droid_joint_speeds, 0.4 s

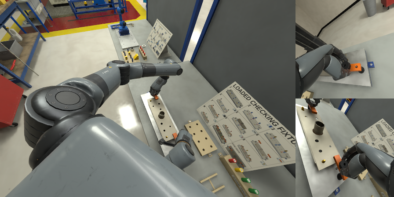R joints -8 29 -67 123 -31 -81 72, 319 -32 94, 0 0 -100, 100 -4 0, 24, tips 13 27 123, 25 67 124, 6 67 124, -14 42 57. L joints 55 36 -66 62 85 -107 -155, 535 257 93, 0 1 -100, 99 -17 0, 24, tips 17 -27 123, 25 -68 124, 6 -66 124, -14 -43 57. Torso joints 837. Base. Camera 109 39 729, 46 31 -83, 56 -83 0

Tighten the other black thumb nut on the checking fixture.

[-0.15, -0.61, 0.10, -0.39, -0.41, -0.63, 0.69, 0.90, 0.000, 0.000, 0.000, 0.000, 0.000, 0.000, 0.000, 0.000, 0.000, 0.000, 0.000, 0.000, 0.00, -0.01, 0.00, -0.01, 0.00, 0.00, 0.00, 0.91, -0.002, 0.003, 0.003, 0.000, 0.000, 0.000, 0.000, 0.000, 0.000, 0.000, 0.000, 0.000, 0.001, 0.000, 0.000, 0.000]
